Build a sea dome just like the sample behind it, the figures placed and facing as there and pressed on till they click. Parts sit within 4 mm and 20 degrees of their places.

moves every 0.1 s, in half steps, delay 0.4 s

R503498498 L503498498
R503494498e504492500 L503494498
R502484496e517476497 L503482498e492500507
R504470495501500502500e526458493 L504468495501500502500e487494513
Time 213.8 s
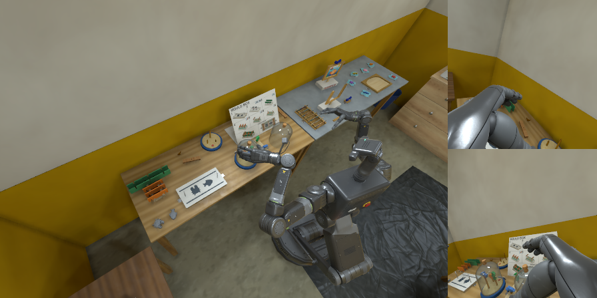C556 R674750477418543462446462575096t515488623i521606624m504606625r487607622l472604602e757811464 L542733413461550577592525530096t515512623i521394624m504394625r487393622l472396602e565752317

R504458495e529446490 L504458495e484486517
R505450497e524436490 L504448495e481482523
R503448498e520434490 L505446497e479484531
R503450501e515438491 L504448500e479484531
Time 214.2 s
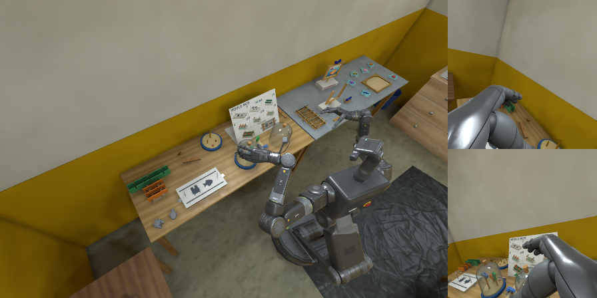C556 R674745477418543462446461575096t515488623i521606624m504606625r487607622l472604602e760807463 L542729413461549578592525530096t515512623i521394624m504394625r487393622l472396602e563751318

R504454500e510444489 L504452502e488474519
R504460500e509450488 L504456502e498458501
R503458498e507448489 L504456500e506446487
R503456498e508446490 L504454500e507442484
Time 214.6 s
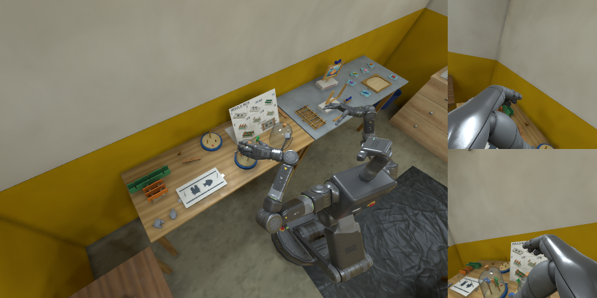C556 R675735476418542462446461575096t515488623i521606624m504606625r487607622l472604602e765794461 L542719412461549578592525530096t515512623i521394624m504394625r487393622l472396602e560748323

R503458498e506448491 L504456500e505446490
R503458501e505450492 L503456501e505446490
R503460501e505452492 L503456501e503452493
R503458501e505450492 L503456501e503450493
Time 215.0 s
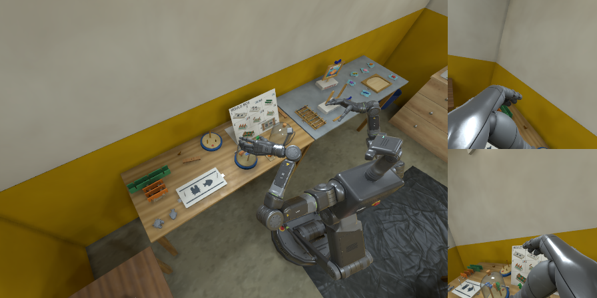C556 R675727476418542462446461575096t515488623i521606624m504606625r487607622l472604602e768783459 L542711412461549578592525530096t515512623i521394624m504394625r487393622l472396602e560737321

R503456501e506446494 L504454502e503448493
R503456501e504448495 L503454501e503448493
R504458500e504450495 L504456500e502452496
R504460500e504452495 L504458500e499458498
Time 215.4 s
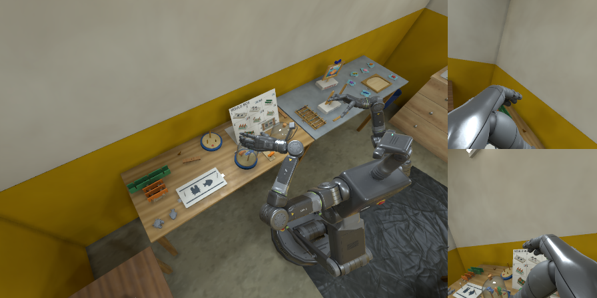C556 R675719477418542462446461575096t515488623i521606624m504606625r487607622l472604602e769773457 L542703413461550578592525530096t515512623i521394624m504394625r487393622l472396602e561725319

R503460501e505450497 L503458501e500458500
R502460499e505450497 L503458501e498460501
R502466499e509454495 L503464501e494472506
R503476498500500500500e509464492 L504474500e492488510
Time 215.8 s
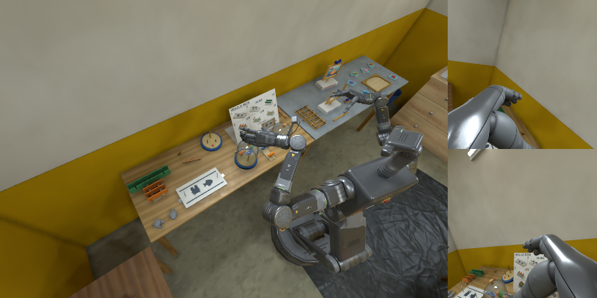C556 R675710477418543462446461575096t515488623i521606624m504606625r487607622l472604602e771763455 L542693413461550578592525530096t515512623i521394624m504394625r487393622l472396602e562714318

Re507480496 Le494500509
hold
hold
R503496498 L503496498500500500500
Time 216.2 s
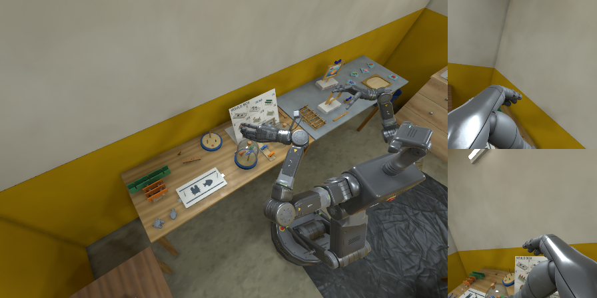C556 R674704477418543462446461575096t515488623i521606624m504606625r487607622l472604602e773754454 L542687413461549578592525530096t515512623i521394624m504394625r487393622l472396602e562708318

L503496498
hold
B500501500
B501504501
B502510503
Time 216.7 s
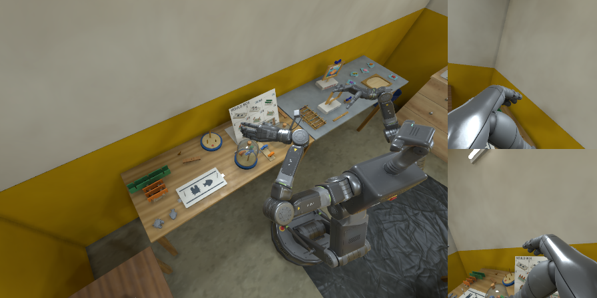C556 R674704477418543462446461575096t515488623i521606624m504606625r487607622l472604602e774754454 L542688413461550578592525530096t515512623i521394624m504394625r487393622l472396602e561708319

B503516505
B504521507
B505526509
B506531510
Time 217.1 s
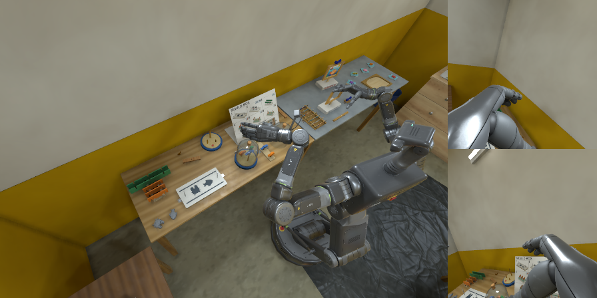C556 R673704477418542462446461575096t515488623i521606624m504606625r487607622l472604602e772753454 L540687412460550577592526531096t515512623i521394624m504394625r487393622l472396602e560708318

B507535511
B508539512
B508543514
B509548515
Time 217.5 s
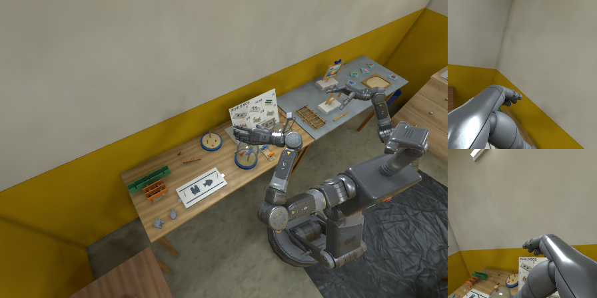C556 R660704474419542460444461573096t515488623i521606624m504606625r487607622l472604602e759753454 L529687407459550576591525533096t515512623i521394624m504394625r487393622l472396602e551708313

B509552516
B509554517
B510557518
R502498499 B511561519
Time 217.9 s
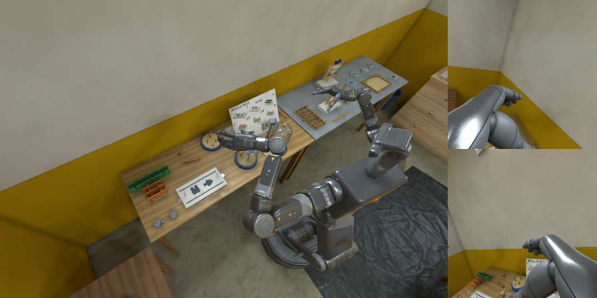C556 R638704470420542457441461571096t515488623i521606624m504606625r487607622l472604602e737753454 L510687398456550575590525536096t515512623i521394624m504394625r487393622l472396602e535708305

B511563519
B511565520
B511565521
B511566521
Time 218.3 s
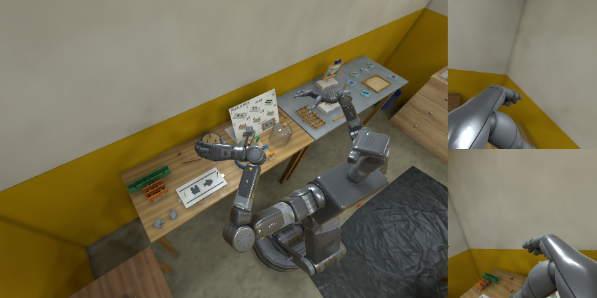C556 R609704463423542453438461568096t515488623i521606624m504606625r487607622l472604602e709753452 L484687384452550572588525541096t515512623i521394624m504394625r487393622l472396602e514708293

B511567521
B511567521
B511567521
B512567521
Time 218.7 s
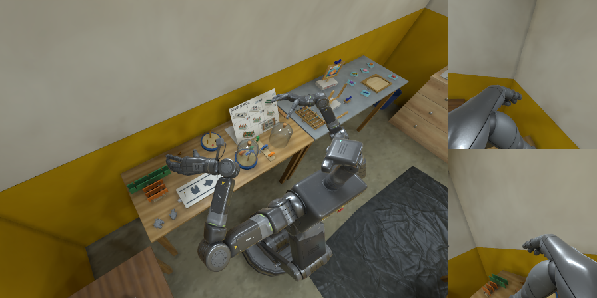C556 R571704451426543448433461564096t515488623i521606624m504606625r487607622l472604602e677753447 L452687364447550569585525547096t515512623i521394624m504394625r487393622l472396602e492708277

B512565520
B511563520
B510561519
B510558518
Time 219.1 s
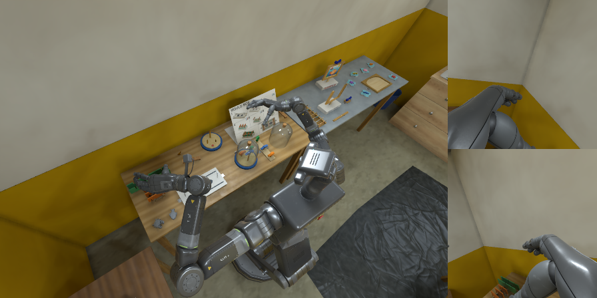C556 R538704438429543444429461559096t515488623i521606624m504606625r487607622l472604602e643753441 L425687344443550566582525552096t515512623i521394624m504394625r487393622l472396602e469708259

B510556517
B509553517
B508550516
B508546515
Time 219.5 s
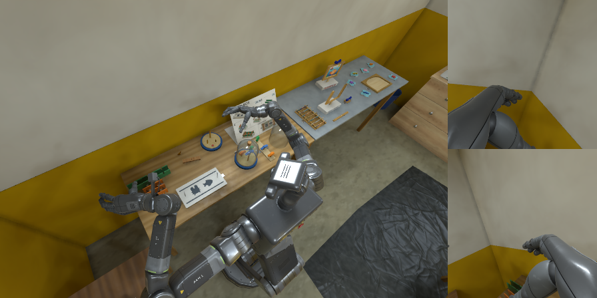C556 R509704425433543440426461555096t515488623i521606624m504606625r487607622l472604602e614753433 L401687325440550563579525556096t515512623i521394624m504394625r487393622l472396602e450708242

B508541513
B507537511
B506533510
B505528509
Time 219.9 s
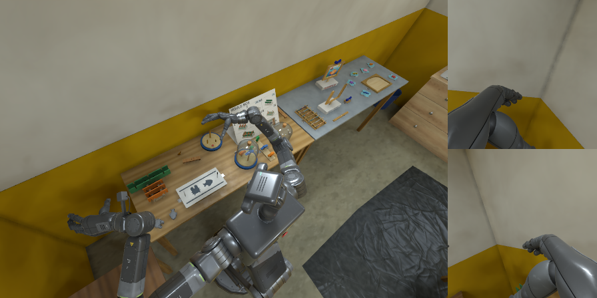C556 R488704414435543437424461552096t515488623i521606624m504606625r487607622l472604602e589753426 L385687310437550560577525559096t515512623i521394624m504394625r487393622l472396602e435708227

B504523507
B503517505
B502512504
B501507503
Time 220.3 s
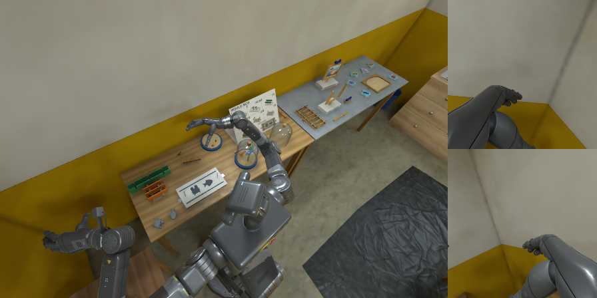C556 R473704406437543435422461550096t515488623i521606624m504606625r487607622l472604602e573753420 L372687298435550558575525562096t515512623i521394624m504394625r487393622l472396602e425708217

hold
hold
hold
hold
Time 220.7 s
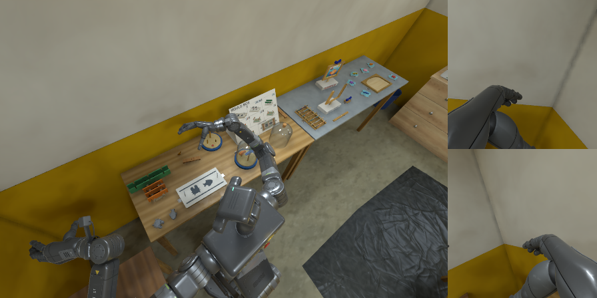C556 R467704402438543434422461549096t515488623i521606624m504606625r487607622l472604602e567753418 L368687293435550557574525563096t515512623i521394624m504394625r487393622l472396602e421708213

R501498497498498501500
R506496494497498502500
R510494494493496504500
R516492492491494505500e515504498
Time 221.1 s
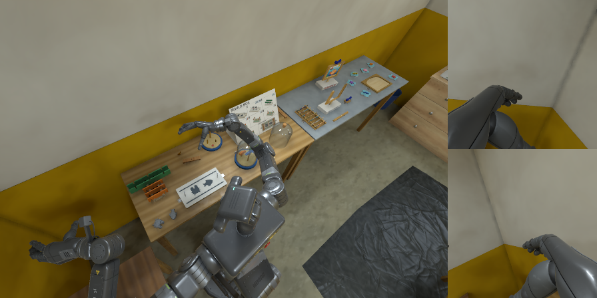C556 R467704402438542434422461549096t515488623i521606624m504606625r487607622l472604602e567753418 L368687293435550557574525563096t515512623i521394624m504394625r487393622l472396602e421708213

R521492492490492506500e520504497
R524488490486492508500e523506495
R526486489483490510500e524510493
R530482488481490511500e525510492
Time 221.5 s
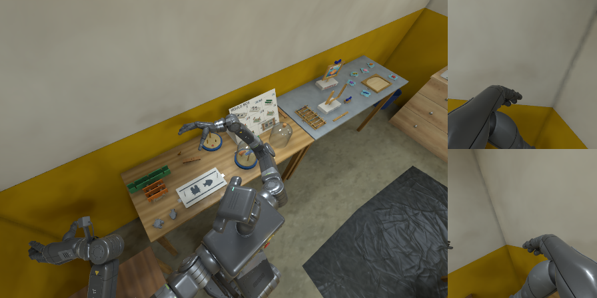C556 R468703400439538431421462548096t515488623i521606624m504606625r487607622l472604602e568755417 L368687293435550557574525563096t515512623i521394624m504394625r487393622l472396602e421708213

R535480488479488512500e530510491
R538478489478488514500e531510490
R541474491473488514500e535510488
R545470494472488515500e537510487
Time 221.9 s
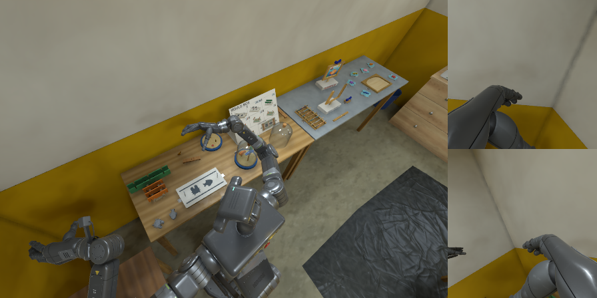C556 R474700398441526424421461547096t515488623i521606624m504606625r487607622l472604602e573756416 L368687293435550557574525563096t515512623i521394624m504394625r487393622l472396602e421708213

R549468496467488515500e541508487
R549466500465488516500e543508486
R550464505463490516500e542506484
R549464512460492515500e545504482
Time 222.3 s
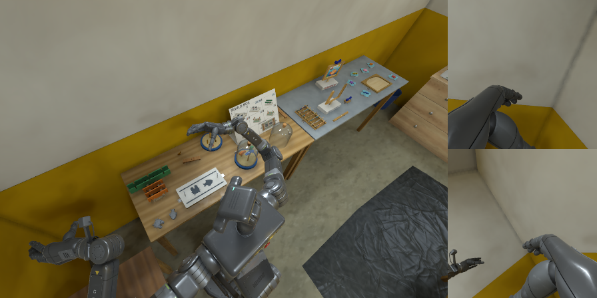C556 R482694395446507416421462548096t515488623i521606624m504606625r487607622l472604602e580758414 L368687293435550557574525563096t515512623i521394624m504394625r487393622l472396602e421708213

R550466516456492513500e547502481
R547466523453494512500e549498480
R544468530451494509500e551494480
R538474535449496505500e547490481
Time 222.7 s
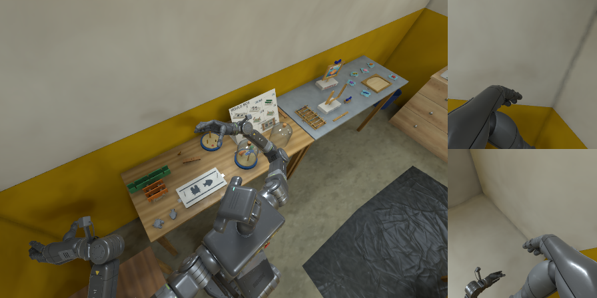C556 R492686396453479414421466552096t515488623i521606624m504606625r487607622l472604602e589759411 L368687293435550557574525563096t515512623i521394624m504394625r487393622l472396602e421708213

R534480540445496503500e547488481
R527486544443498499500e547484481
R517496548443500495500e547480481
R511508549443500490500e542476481
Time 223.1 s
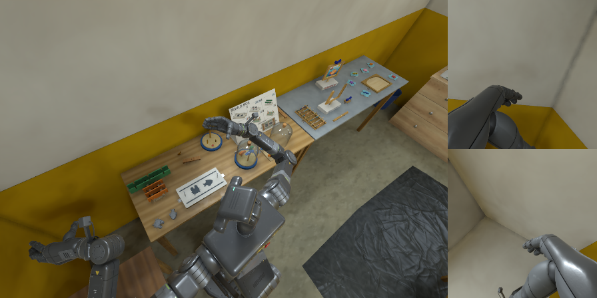C556 R501679402457449425421480558096t515488623i521606624m504606625r487607622l472604602e599757407 L368687293435550557574525563096t515512623i521394624m504394625r487393622l472396602e421708213

R501522548441500487500e542472481
R492534545439500481500
R486548542439500474500
R483562538437500470500e534464486
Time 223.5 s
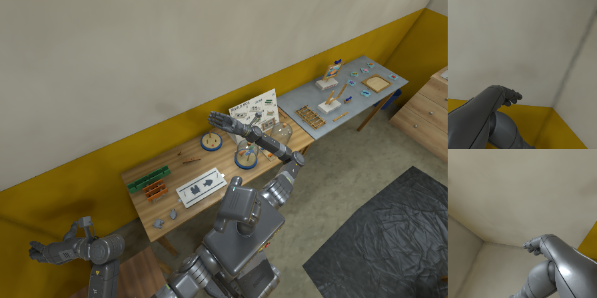C556 R506677412455425451421507561096t515488623i521606624m504606625r487607622l472604602e609753403 L368687293435549557574525563096t515512623i521394624m504394625r487393622l472396602e421708213

R481574538433500466500e529466490
R484588543423502465500e521468492
R497600560406508466500e521466492
R527602591390520473500
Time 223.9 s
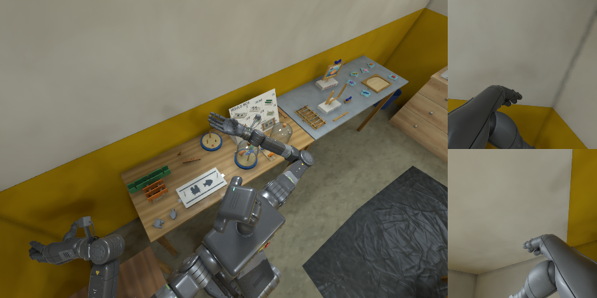C556 R502688423440421489427549548096t515488623i521606624m504606625r487607622l472604602e617746400 L368687293435550557574525563096t515512623i521394624m504394625r487393622l472396602e421708213

R559586616382534487500
R585564624388546505500e506506491
R602546618400554516500e502514492
R611540606410560525500e504516491
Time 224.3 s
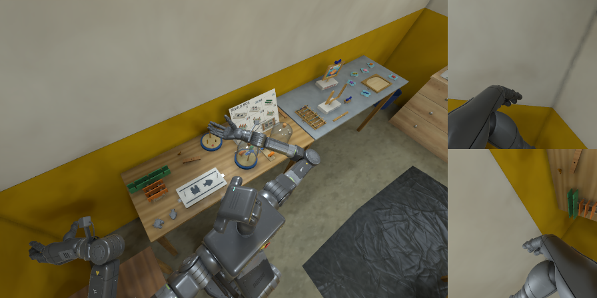C556 R504709439427447542443582506096t515488623i521606624m504606625r487607622l472604602e621740398 L368687293435550557574525563096t515512623i521394624m504394625r487393622l472396602e421708213

R617536593415562530500e501522490
R619538577421564536500e501522490
R620536563425564539500e501522490
R619542549429562541500e500524488
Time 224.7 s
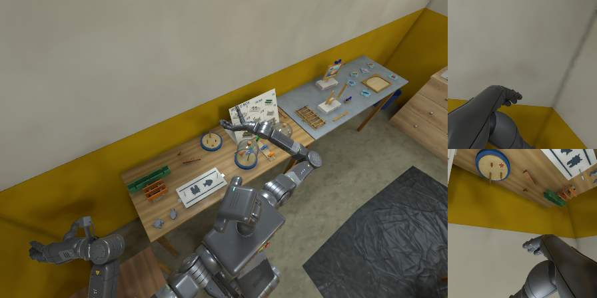C556 R523719461452482586433570476096t515488623i521606624m504606625r487607622l472604602e622743396 L368687293435549557574525563096t515512623i521394624m504394625r487393622l472396602e421708213

R615542535430562543500
R607544522434562542500
R601544511436562541500
R593542502441558541500
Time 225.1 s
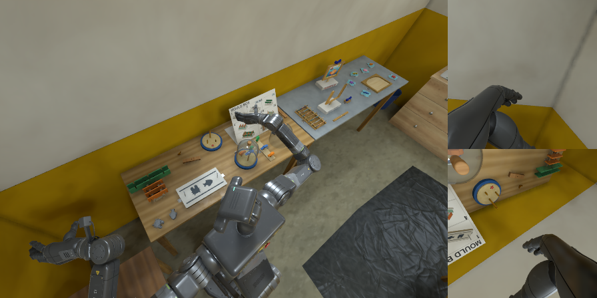C556 R552730475495532595406531484096t515488623i521606624m504606625r487607622l472604602e622747393 L368687293435549557574525563096t515512623i521394624m504394625r487393622l472396602e421708213

R586542495444556539500
R574540488447552537500
R567538483451550535500
R559534481454548533500
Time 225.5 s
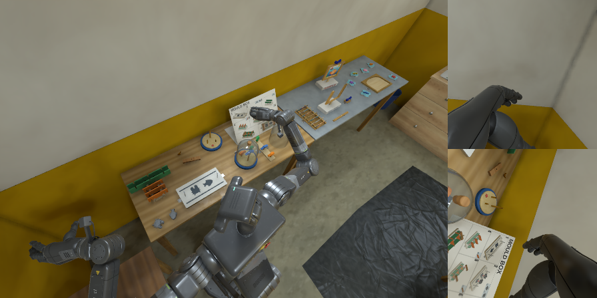C556 R573741476514571569402502518096t515488623i521606624m504606625r487607622l472604602e622752391 L368687293435550557574525563096t515512623i521394624m504394625r487393622l472396602e421708213

R553532479456544531500e504508491
R546528479458540528500
R539524479463536525500
R533522478469534521500
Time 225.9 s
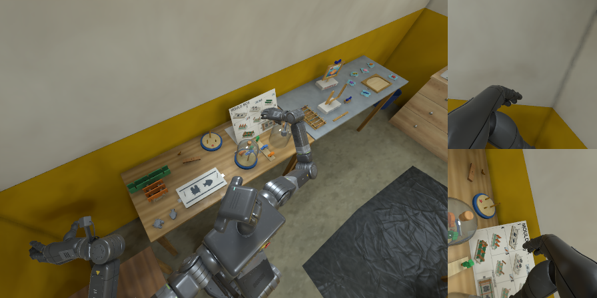C556 R586749471513591540412492548096t515488623i521606624m504606625r487607622l472604602e621756390 L368687293435549557574525563096t515512623i521394624m504394625r487393622l472396602e421708213

R528518481471530518500
R523516484474524516500
R518512487479520512500
R512510488483516510500
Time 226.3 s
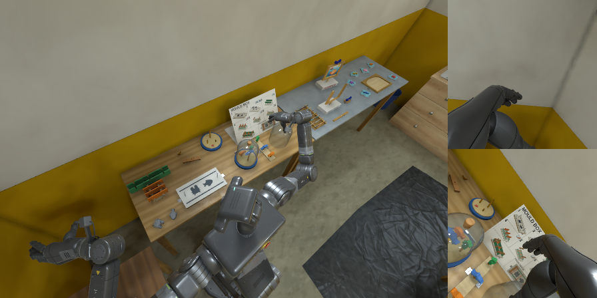C556 R594755466501599512430492571096t515488623i521606624m504606625r487607622l472604602e621758388 L368687293435549557574525563096t515512623i521394624m504394625r487393622l472396602e421708213

R508506490486512508500
R506504494491508505500
R503502498495506503500
R498500501
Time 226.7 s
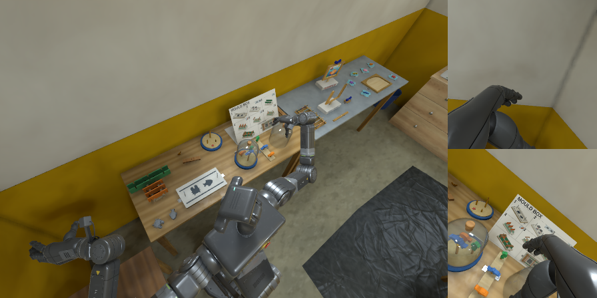C556 R598758462492600497442498582096t515488623i521606624m504606625r487607622l472604602e621759387 L368687293435549557574525563096t515512623i521394624m504394625r487393622l472396602e421708213

hold
hold
hold
hold
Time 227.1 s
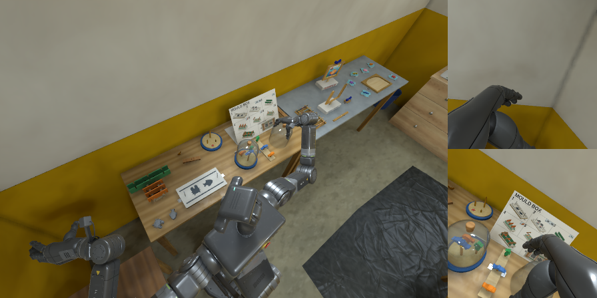C556 R599758461489599493446500584096t515488623i521606624m504606625r487607622l472604602e621759387 L368687293435549557574525563096t515512623i521394624m504394625r487393622l472396602e421708213

hold
hold
R494498501
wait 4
Rr500497501
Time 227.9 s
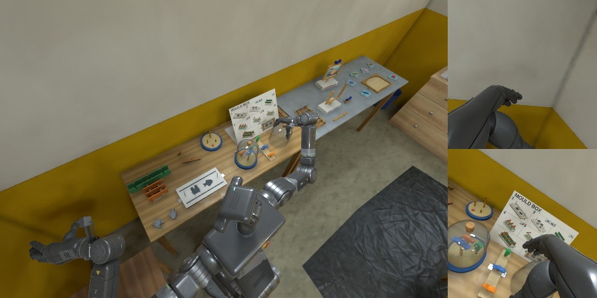C556 R599758461489599493446500584096t515488623i521606624m504606625r487607622l472604602e621759387 L368687293435549557574525563096t515512623i521394624m504394625r487393622l472396602e421708213

Ri501500500m501500500r500476499l501488505
Ri502500500m502500500r501442481l504457504
Ri502500500r502441455l507438480
Rr503463450l506451456
Rr501489468l503479458
Rr501499490
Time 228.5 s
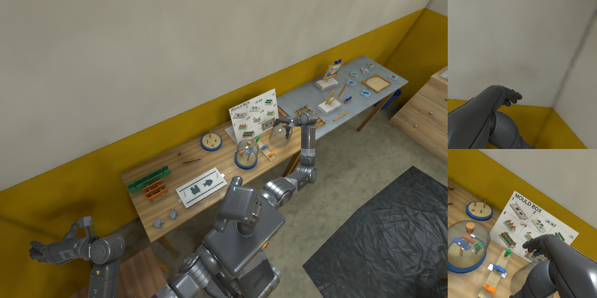C556 R599758461489599493446500584096t515488623i522606624m505606625r487590622l473596606e621759387 L368687293435549557574525563096t515512623i521394624m504394625r487393622l472396602e421708213

Rr500500498l500501492
R498502501t500503501i500493501m500496500r500501495l500501496
R498512501t500509501i500487501m500490500
R498528501t500511501i501486501m500488500
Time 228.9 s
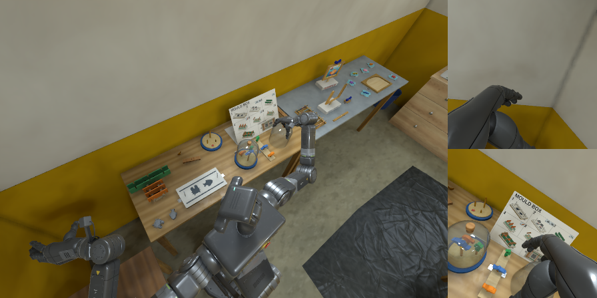C556 R599758461489599493446500584096t515488623i523606624m506606625r490539571l479538565e621759387 L368687293435549557574525563096t515512623i521394624m504394625r487393622l472396602e421708213

R496550500t500511500i501488500m500488500
R496568500t500512500i500489500m500488500
R497580499t500513500i500489500m500488500
R497582499t500514500i500489500m500488500
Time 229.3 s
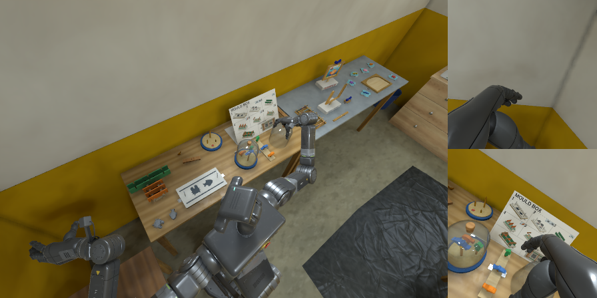C556 R599760461489599493446500584088t515494624i523595626m506599625r490540566l478539560e621761386 L368687293435549557574525563096t515512623i521394624m504394625r487393622l472396602e421708213

R497584499t500512500i500488500m501488500
R497584499t500510500i500495500m501488500
R497584499t500509500i500494500m500495500
R498582501t500502500m500495500
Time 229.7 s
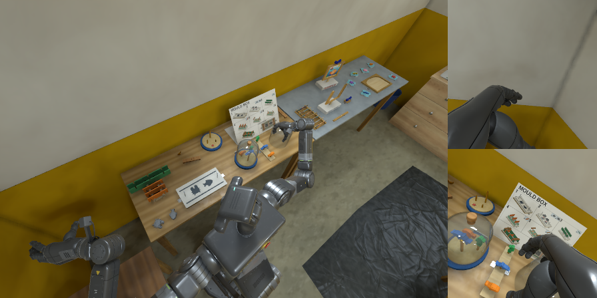C556 R599774461489599493446500584058t515509624i524581626m506584625r490540566l478539560e619769380 L368687293435549557574525563096t515512623i521394624m504394625r487393622l472396602e421708213

R497578502500498500500t500503500
R498572501t500504499i500497499m500497499
R498562501t499500500i500499500m500499500
R498554501t500503500i500498500m500498500
